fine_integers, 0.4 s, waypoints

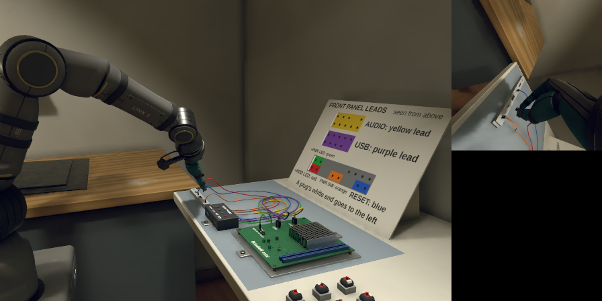R 499 200 833, 38 -2 -92, 12 99 2, 0, tips 12 31 104, 14 45 105, 5 37 57. Base. Camera 256 -660 1108, 33 92 -20, 94 -34 -2
49943,19984,83309,1651,27424,-13,0,1237,3107,10449,1372,4498,10528,548,3710,5672,0,0,0

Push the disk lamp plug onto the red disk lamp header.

52450,5250,85478,1733,26518,722,0,1275,3592,10291,1474,4033,10381,546,3702,5650,3,0,-1
